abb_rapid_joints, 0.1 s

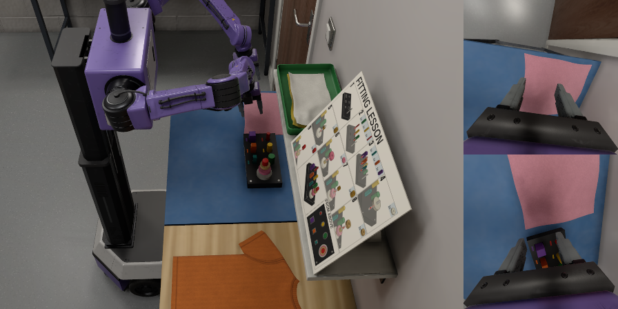R joints 99 -2 61 85 69 72 -21, 476 80 121, 21 0 -98, 98 -2 21, 60. L joints 105 63 53 115 -87 -68 -17, 484 280 122, 22 0 -98, 98 -2 22, 60. Torso joints 807. Base. Camera 319 -1231 1367, 4 66 -75, 100 -4 2
T_ROB_R: MoveAbsJ [99.2,-1.9,61.1,84.9,69.1,72.1,-20.8], vmax, fine, tool0;
T_ROB_R: g_MoveTo 60.1;
T_ROB_L: MoveAbsJ [105.2,63.3,52.7,114.9,-86.6,-68.1,-16.7], vmax, fine, tool0;
T_ROB_L: g_MoveTo 59.6;
Set_torso [807.3];
Set_base [0.0,0.0,0.0];

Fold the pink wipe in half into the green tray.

T_ROB_R: MoveAbsJ [93.4,-5.4,59.5,76.0,68.9,69.5,-23.5], vmax, fine, tool0;
T_ROB_L: MoveAbsJ [100.7,59.6,51.7,108.2,-89.4,-62.1,-19.8], vmax, fine, tool0;
Set_base [0.2,0.0,0.0];
